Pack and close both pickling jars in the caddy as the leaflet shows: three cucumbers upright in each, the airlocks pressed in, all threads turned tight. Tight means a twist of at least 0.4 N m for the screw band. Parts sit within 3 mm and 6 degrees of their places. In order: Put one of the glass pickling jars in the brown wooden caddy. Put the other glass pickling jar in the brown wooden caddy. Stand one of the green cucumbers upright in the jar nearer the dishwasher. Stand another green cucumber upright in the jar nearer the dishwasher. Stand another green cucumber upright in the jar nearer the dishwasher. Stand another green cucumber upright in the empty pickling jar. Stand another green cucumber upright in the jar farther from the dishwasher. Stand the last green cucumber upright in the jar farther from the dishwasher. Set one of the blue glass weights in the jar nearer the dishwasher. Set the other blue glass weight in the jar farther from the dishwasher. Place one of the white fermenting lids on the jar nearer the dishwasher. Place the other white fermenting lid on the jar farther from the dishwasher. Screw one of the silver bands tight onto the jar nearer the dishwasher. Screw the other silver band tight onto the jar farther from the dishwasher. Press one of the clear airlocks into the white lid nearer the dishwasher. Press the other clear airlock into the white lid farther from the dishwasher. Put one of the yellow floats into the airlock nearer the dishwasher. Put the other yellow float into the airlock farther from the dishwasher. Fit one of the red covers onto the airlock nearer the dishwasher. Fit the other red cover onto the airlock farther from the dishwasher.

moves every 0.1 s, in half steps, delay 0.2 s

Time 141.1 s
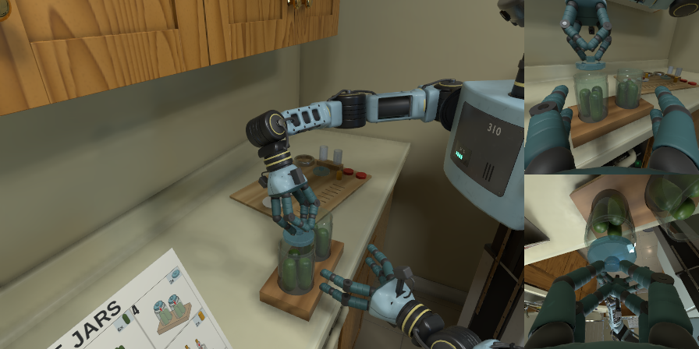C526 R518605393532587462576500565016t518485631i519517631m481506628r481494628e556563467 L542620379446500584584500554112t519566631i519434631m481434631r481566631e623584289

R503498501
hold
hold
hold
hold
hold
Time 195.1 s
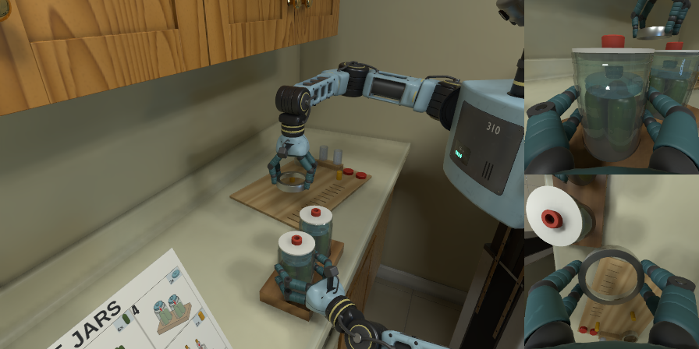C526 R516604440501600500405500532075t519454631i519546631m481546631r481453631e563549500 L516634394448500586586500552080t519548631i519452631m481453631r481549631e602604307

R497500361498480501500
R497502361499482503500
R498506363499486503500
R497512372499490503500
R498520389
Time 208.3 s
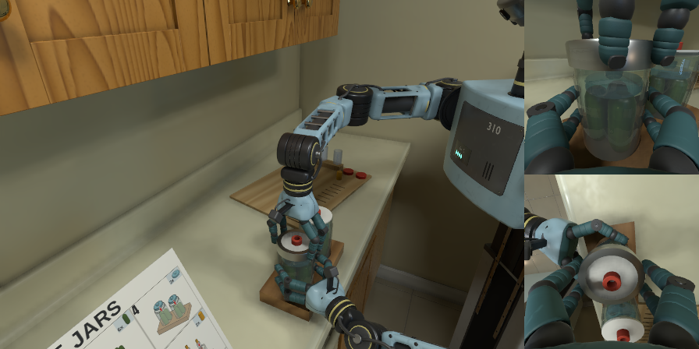C526 R515616395500600500433500574076t519454631i519546632m481546632r481454632e557556460 L516634394449500586586500551080t519548631i519452631m481452631r481549631e602604307

R502502504500632500500
R502500504500632500500
R502500504500632500500
R502502504500630500500
R502502504500630500500
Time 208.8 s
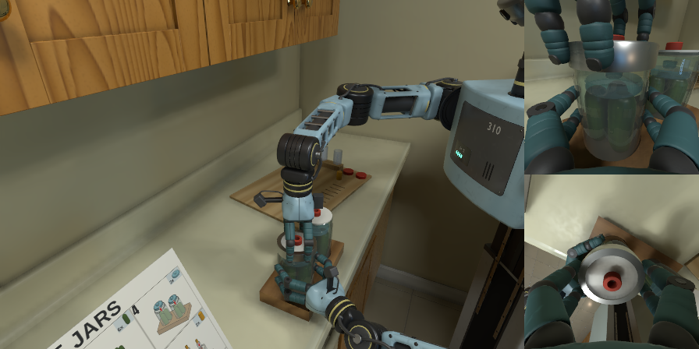C526 R515616395500600500518500598076t519454631i519546632m481546632r481454632e557556460 L516634394449500586586500551080t519548631i519452631m481452631r481549631e602604307

R502500504500632500500
R502500504500632500500
R502502506500632500500
R502502506500632500500 Lt500476499m500535495
R502502506500614500500
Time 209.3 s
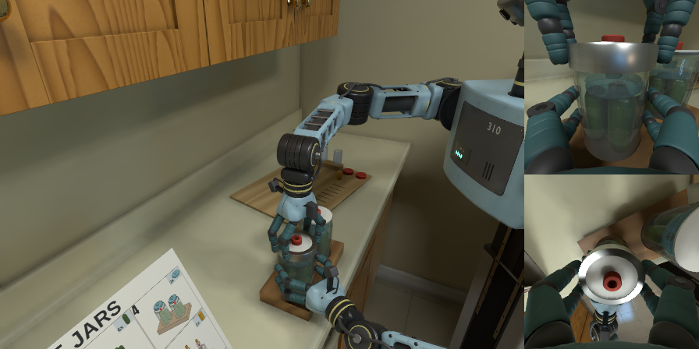C526 R515617395500600499593500537076t519454631i519546632m481546632r481454632e557555460 L516634394449500586586500551080t519548631i519452631m481453631r481549631e602604307

R502502504500584500500
R502502504500554500500
R502502504500536500500
R504502505500530500500
R504502505500528500500
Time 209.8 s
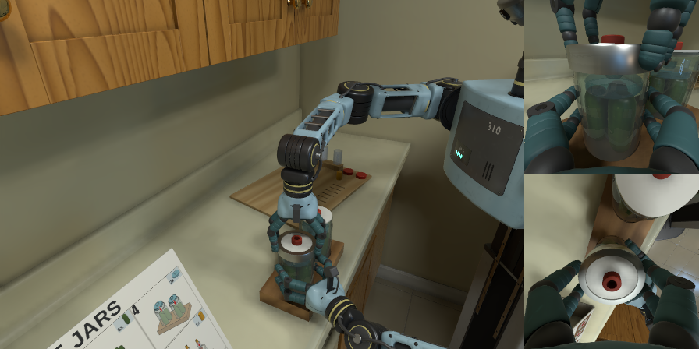C526 R515617395500600499598500480076t519454631i519546632m481547632r481454632e557555460 L516634394449500586586500551080t519548631i519452631m481452631r481549631e602604307

R504502505500526500500
R502502504499526498500
R502500504499526498500
R502502504500528500500
R503502503500528500500
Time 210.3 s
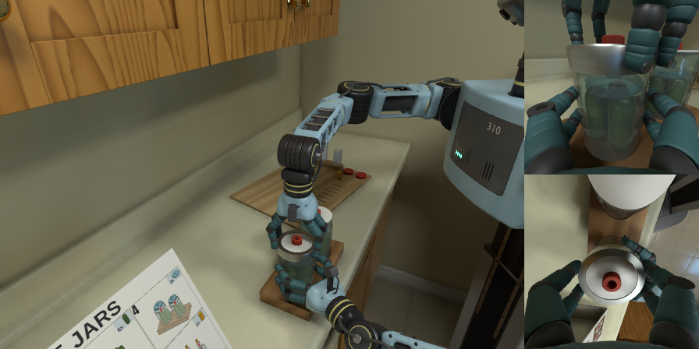C526 R515617395500600499593500463076t519454631i519546632m481547632r481454632e557555460 L516634394449500586586500551080t519548631i519452631m481452631r481549631e602604307

R503502503500528500500
R504502505500528500500
R504502505500528500500
R502502504500526500500
R503498501500494500500 L503498501500498500500
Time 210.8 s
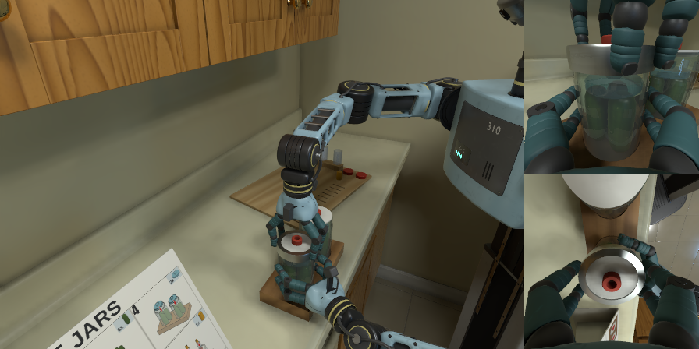C526 R515617395500600500584500446077t518454631i519546632m481547632r481455632e557554460 L516634394450500587587500550080t519548631i519452631m481452631r481548631e601603307

L503498501500498500500
hold
hold
hold
Lt500488501i500518500m500518500r500482500
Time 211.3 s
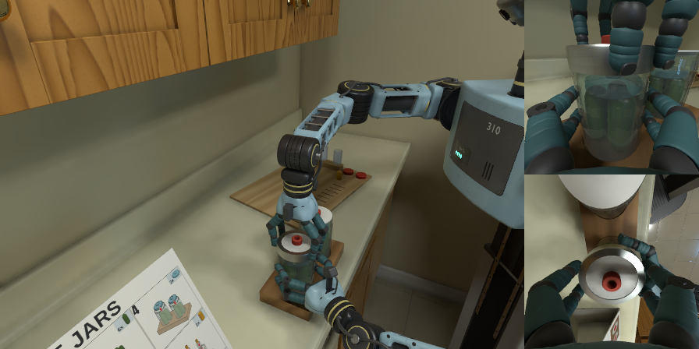C526 R515617395500600500586500448076t519454631i519547632m481547632r481455632e557554459 L516634394450500587587500550080t519548631i519452631m481452631r481548631e601603307

Lt500501500i500501500m500501500r500501500
Lt500502500i500498500m500498500r500502500
Lt500504500i500496500m500496500r500504500
Lt500506500i500493500m500493500r500506500
Lt500506500i500493500m500493500r500506500
Lt500503500i500496500m500496500r500503500
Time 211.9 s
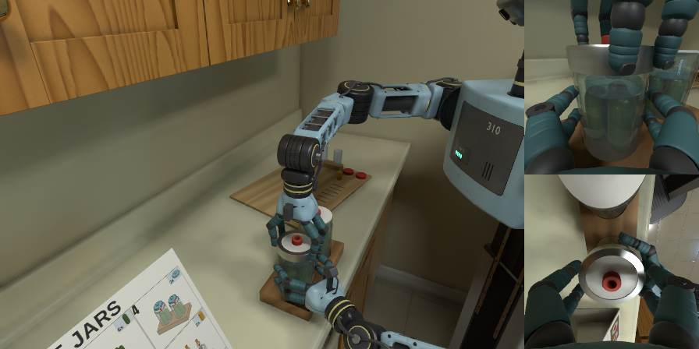C526 R515617395500600500586500448076t519454631i519547632m481547632r481455632e557554459 L516634394450500586586500550090t519553631i519447631m481448631r481553631e601603307

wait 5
L502498506
hold
hold
hold
Rt499521499i501467496m501467496r501531496
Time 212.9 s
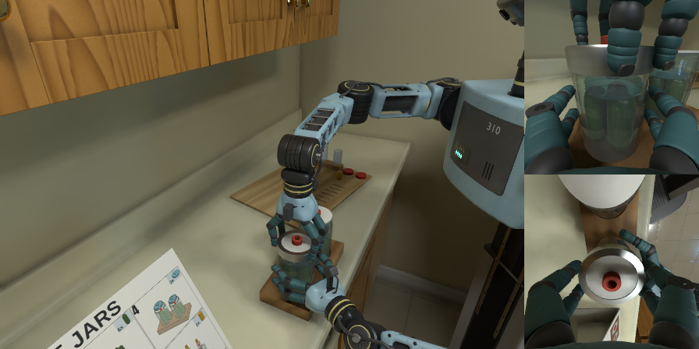C526 R515617395500600500585500448076t519454631i519546632m481547632r481455632e557554459 L516634395450500586586500550097t519556631i519444631m481444631r481556631e601603307

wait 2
R503498503500502500500
R502498504500504500500
R502498504500506500500
R501498502500508500500
R503498501500510500500
hold
R503498503498506501500
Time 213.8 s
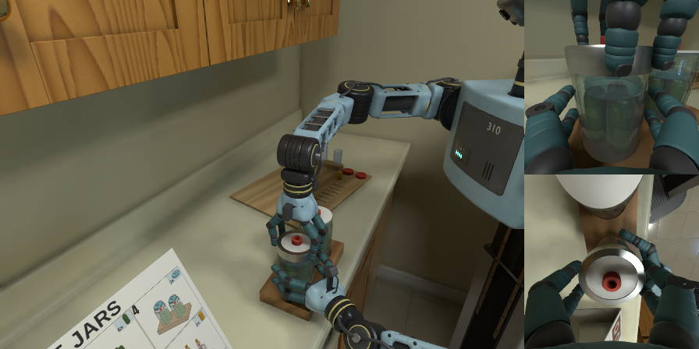C526 R515617395500600500584500445076t519454631i519546632m481547632r481455632e557554459 L516634395450500586586500550097t519556631i519444631m481444631r481556631e601603307

hold
hold
hold
R503498503500504500500
R503498503500506500500
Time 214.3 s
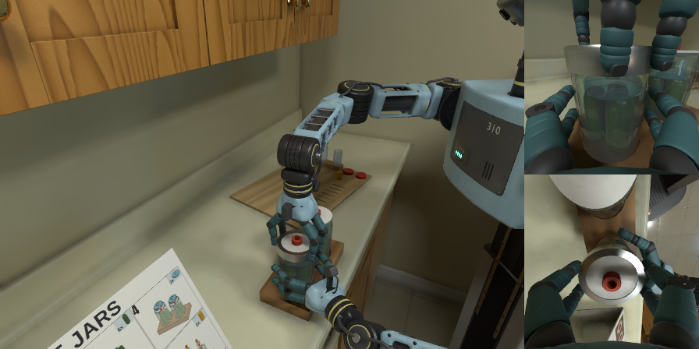C526 R515617395500600499582500443076t519454631i519546632m481547632r481455632e557554460 L516634395450500586586500550097t519556631i519444631m481444631r481556631e601603307

R503498503500508500500
R503498503500508500500
R503498503500508500500
hold
hold
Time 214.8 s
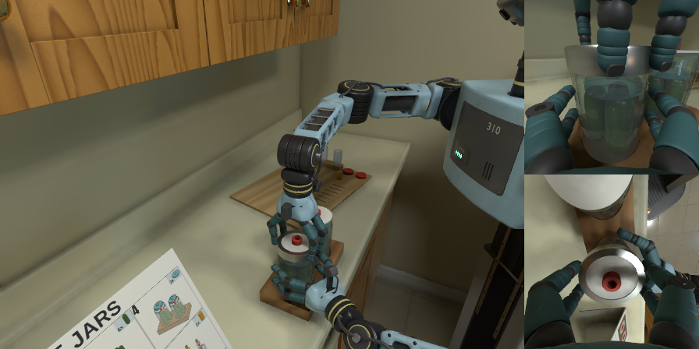C526 R515617395500600500579500439076t519454631i519546632m481547632r481455632e557554460 L516634395450500586586500550097t519556631i519444631m481444631r481556631e601603307

R503498501500504500500
hold
hold
hold
R503498503500506500500
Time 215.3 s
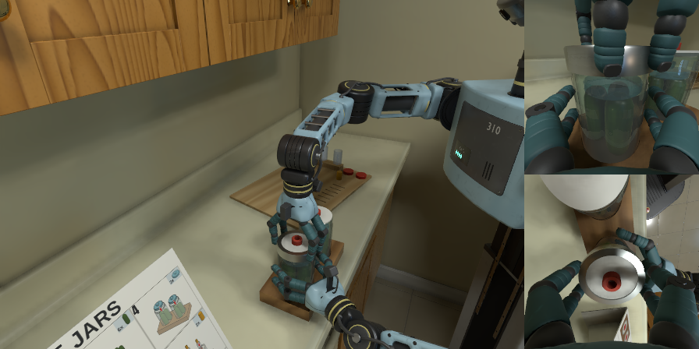C526 R515617395500600500578500438076t519454631i519546632m481547632r481455632e557554459 L516634395450500586586500550097t519556631i519444631m481444631r481556631e601603307

R503498503500514500500
R503498503500520500500
R503498503498522501500
R503498503498522501500
R503498503500522500500
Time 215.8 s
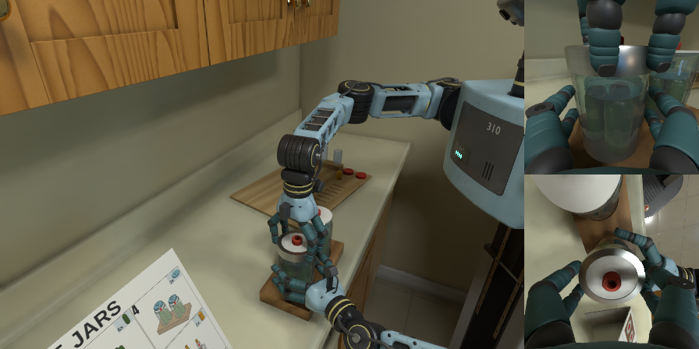C526 R515617395500600500572500431076t519454631i519546632m481547632r481455632e557554459 L516634395450500586586500550097t519556631i519444631m481444631r481556631e601603307

R501498502500516500500
R503498501500510500500
hold
Ri501468496m501467496r501531496
hold
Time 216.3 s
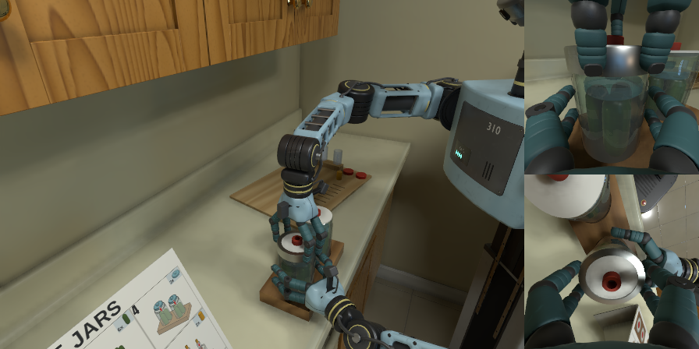C526 R515617395500600500565500424076t519454631i519546632m481547632r481455632e557554459 L516634395450500586586500550097t519556631i519444631m481444631r481556631e601603307

hold
Rt500511501i501483500m501483500r501516500
Rt500501500i500501500m500501500r500501500
Rt500498500i500502500m500502500r500498500
Rt500496500i500504500m500504500r500496500
Rt500492500i500507500m500507500r500493500
Rt500493500i500507500m500507500r500493500
R502500504t500496500i500503500m500503500
Ri500501499m500501499r500498499
Rt500501500
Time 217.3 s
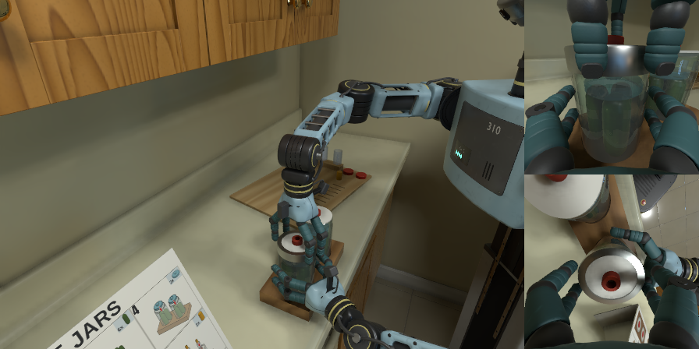C526 R516617395500600500565500424094t519445631i519555632m481555632r481447632e557554459 L516634395450500586586500550097t519556631i519444631m481444631r481556631e601603307

hold
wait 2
Rt500506500i500494500m500494500r500506500
Rt500512500i500487500m500487500r500512500
Rt500502500i500498500m500498500r500502500
Rt500506501i500489501m500489501r500511501
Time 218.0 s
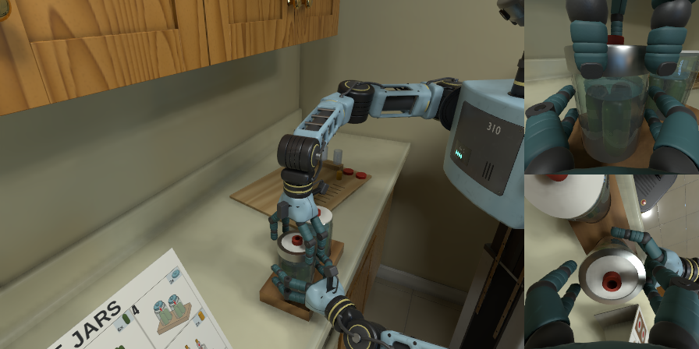C526 R515617395500600500565500424087t519449631i519552631m481552631r481448631e557554459 L516634395450500586586500550097t519556631i519444631m481444631r481556631e601603307

Rt500515500i500476499m500476499r500523499
Rt500524498i500463495m500463495r500536495
Rt500523498i500464495m500464495r500536495
Rr500535495
Ri500464495m500464495
hold
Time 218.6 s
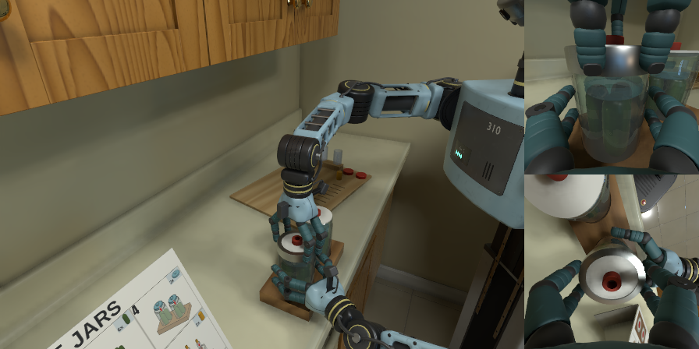C526 R515617395500600500565500424077t519454631i519547631m481547631r481455631e557554460 L516634395450500586586500550097t519556631i519444631m481444631r481556631e601603307

hold
R503498503500492500500
R503498503500482500500
R503498503500476500500
R501498502500472500500
R501498502500472500500
R503498501500474500500
R503498503500480500500
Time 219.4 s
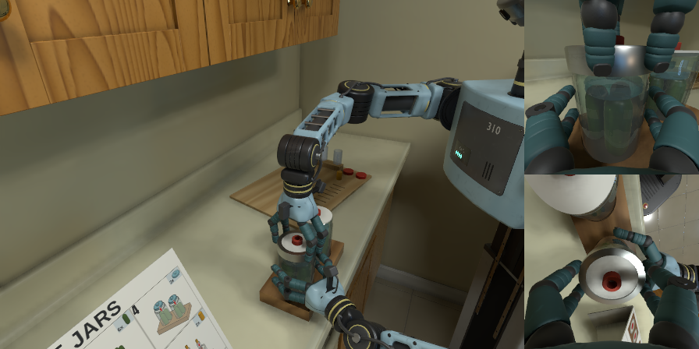C526 R515617395500600500574500433077t519454631i519547631m481547631r481455631e557554459 L516634395450500586586500550097t519556631i519444631m481444631r481556631e601603307

hold
R503498503
hold
hold
Rt499517499i500472497m500472497r500526497
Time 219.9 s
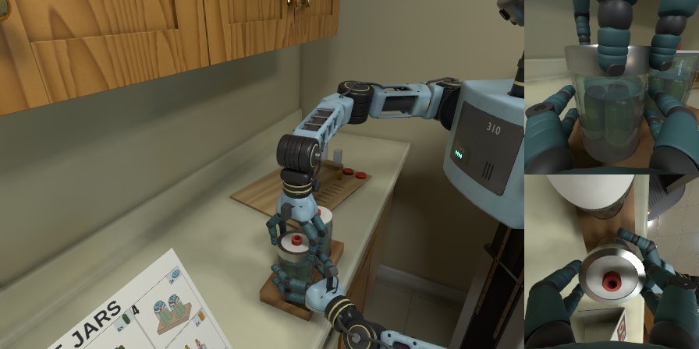C526 R515617395500600500581500441077t519454631i519547631m481547631r481455631e557555459 L516634395450500586586500550097t519556631i519444631m481444631r481556631e601603307

Rt500506500i500491500m500491500r500509500
Rt500499500i500501500m500501500r500499500
Rt500497500i500503500m500503500r500497500
Rt500495500i500505500m500505500r500495500
Rt500493500i500507500m500507500r500492500
Ri500505500m500505500
Ri500502500r500496500
hold
Rt499500500
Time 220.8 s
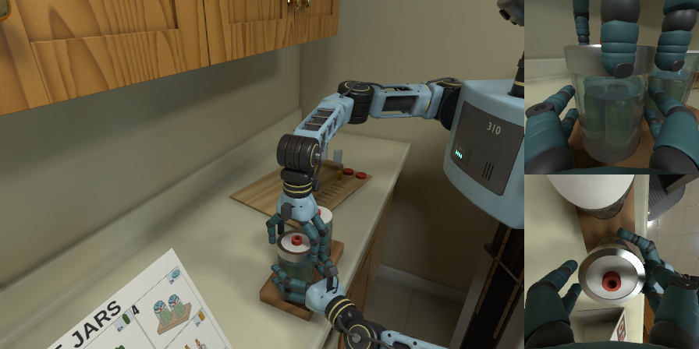C526 R515617395500600500581500441093t519445631i519554631m481555631r481445631e557555459 L516634395450500586586500550097t519556631i519444631m481444631r481556631e601603307

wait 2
R503476503 L514500481
R503454507t500497500i500504500m500503500r500497500 L528500458
R506442526 L544498432
R511446547500498500500i500503500m500503500 L553498422
R514454583500494500500 L552498431
R516464614500490500500 L552498453500498500500
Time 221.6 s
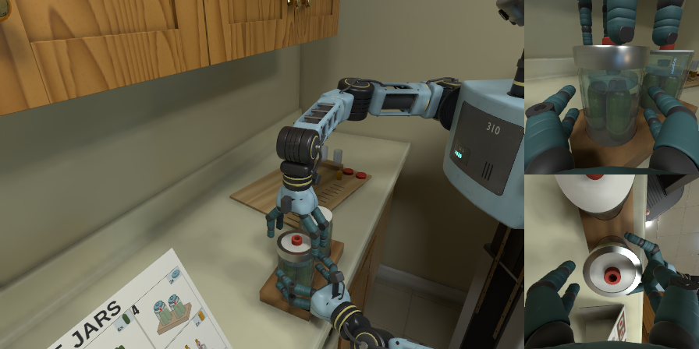C526 R516609398500600500581500442100t518442631i519558631m481557631r481443631e557551463 L521634386449500586586500551097t519556631i519444631m481444631r481556631e607600301

R519472637500484500500 L560498493501488502500
R520478645500478500500 L571500531501478502500
R523482646501472497500 L578500563501468502500
R525484645501468497500 L579498582500462500500
R525488645501468497500 L573498593500458500500
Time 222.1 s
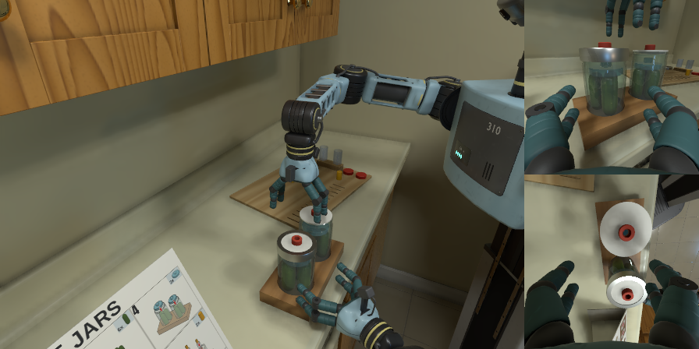C526 R518604420499600499586501449100t518442631i519558631m481558631r481442631e560547489 L531634383443500582582501557097t519556631i519444631m481444631r481556631e619600298

R523492646502466499500 L564500599500456500500
R522494649502466499500 L551500602500456500500
R522496649502466499500 L536500604499456498500
R521498647502466499500 L511500601499462498500
R523500646502466499500e577508583 L483500596499468498500
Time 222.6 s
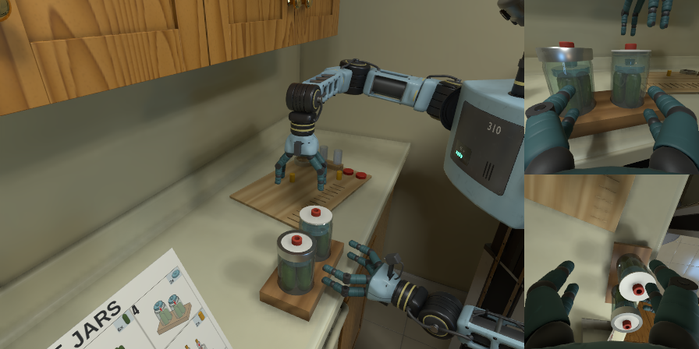C526 R523602451499600499596501473100t518442631i519558631m481558631r481442631e571548512 L545634404420499560560501580097t519556631i519444631m481444631r481556631e648618326

R522500644504466498500 L453498582
R522502642504466498500 L431496565502490499500
R522504642504466498500 L431496548
R522506642502466499500 L442496532
R523508642502466499500 L464496519500500500500
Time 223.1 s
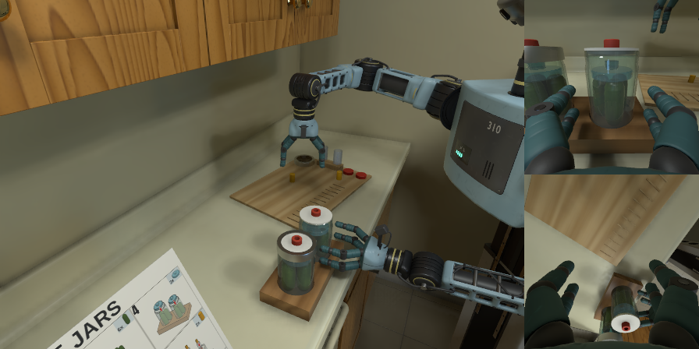C526 R527602481499600499600501496100t518442631i519558631m481558631r481442631e587551528 L536635420412500548548500588097t519556631i519444631m481444631r481556631e649624354

R524508644502468499500
R524512644502468499500
R523514642502468499500
R523516642502466499500
R522518642503466501500
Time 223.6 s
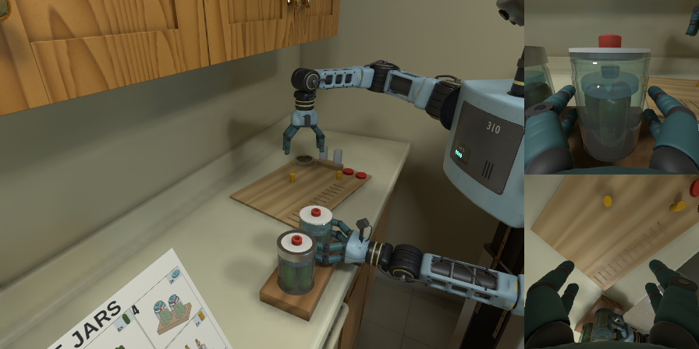C526 R531604510500600499598500519100t518442631i519558631m481558631r481442631e603555536 L531634423412500548548500588097t519556631i519444631m481444631r481556631e645625357

R523522642503466501500
R523526640503466501500
R523532640503466501500
R522536638502466499500
R522544638504468500500 L501500497
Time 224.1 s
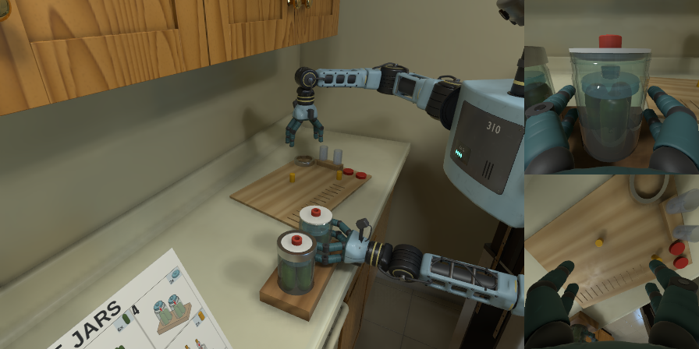C526 R535609538500600499591501541100t518442631i519558631m481558631r481442631e612558538 L531634422412500548548500588097t519556631i519444631m481444631r481556631e645625357

R522550634504468500500
R522562627503472501500
R520574617503476501500
R517588599503482501500e462508492
R511596575504486500500
